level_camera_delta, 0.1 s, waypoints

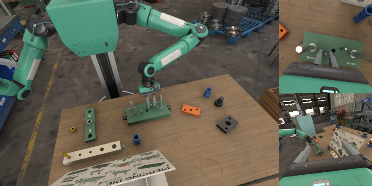R -494 278 367, 97 16 -17, -17 -2 -98, 110. L 17 641 487, 8 93 -36, -98 0 -21, 22. Base. Camera 697, -6 74 67, 100 8 0

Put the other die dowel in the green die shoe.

R500500500 L500500500500501500501 B500500500
